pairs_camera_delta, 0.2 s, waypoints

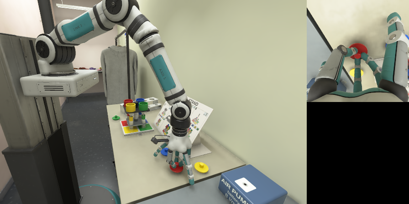R 99 263 603, -2 95 32, 75 -20 63, 14, tips 0 -14 146, 97 -32 141, 10 11 147, -10 12 147, -96 -31 141. Base. Camera 473, 2 -95 -32

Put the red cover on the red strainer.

position x=-3 y=-19 z=-2 grip=-14 thumb thumb_x=+0 thumb_y=+5 thumb_z=-3 index index_x=-3 index_y=+1 index_z=+1 middle middle_x=-4 middle_y=-4 middle_z=-3 ring ring_x=+4 ring_y=-4 ring_z=-3 little little_x=+2 little_y=+1 little_z=+2 | base forward=+0 left=+0 turn_left=+0.0
